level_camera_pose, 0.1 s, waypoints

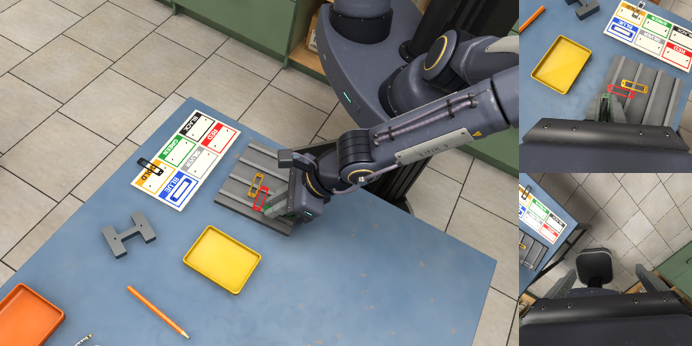R -12 524 900, 0 100 0, -32 0 95, 110. L 110 761 444, -50 87 6, 12 0 99, 16. Camera 811, 9 82 56, 99 -11 0
R497631475500600500468500595110 L528690361450587506512500599016

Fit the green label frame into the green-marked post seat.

L527690362450586505510500599013
